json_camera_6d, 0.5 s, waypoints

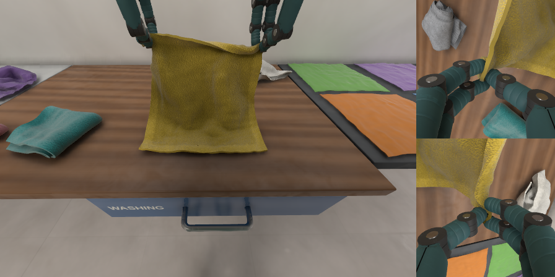R 98 -173 255, 1 34 94, -18 -92 34, 0, tips 0 -7 147, 12 6 148, -12 5 147. L -108 -179 254, -1 33 94, 18 93 -33, 0, tips 0 8 145, 12 -7 147, -12 -2 147. Base. Head 0 45. Camera 1033, 0 -71 -71
{"right": {"position": [0.098, -0.173, 0.255], "rotation": [-0.984, 0.169, -0.054, -0.177, -0.925, 0.337], "gripper": 0.000, "thumb": [0.000, -0.007, 0.147], "index": [0.012, 0.006, 0.148], "middle": [-0.012, 0.005, 0.147]}, "left": {"position": [-0.108, -0.179, 0.254], "rotation": [0.983, -0.170, 0.070, 0.184, 0.928, -0.325], "gripper": 0.000, "thumb": [0.000, 0.008, 0.145], "index": [0.012, -0.007, 0.147], "middle": [-0.012, -0.002, 0.147]}, "base": [0.000, 0.000, 0.000], "head": [0.001, 0.785]}

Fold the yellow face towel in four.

{"right": {"position": [0.098, -0.183, 0.321], "rotation": [-0.985, 0.162, -0.064, -0.174, -0.909, 0.379], "gripper": 0.000, "thumb": [0.000, 0.012, 0.137], "index": [0.012, -0.009, 0.140], "middle": [-0.012, -0.010, 0.140]}, "left": {"position": [-0.108, -0.188, 0.319], "rotation": [0.983, -0.165, 0.078, 0.182, 0.914, -0.363], "gripper": 0.000, "thumb": [0.000, -0.009, 0.137], "index": [0.012, 0.008, 0.140], "middle": [-0.012, 0.011, 0.140]}, "base": [0.000, 0.000, 0.000], "head": [0.001, 0.785]}
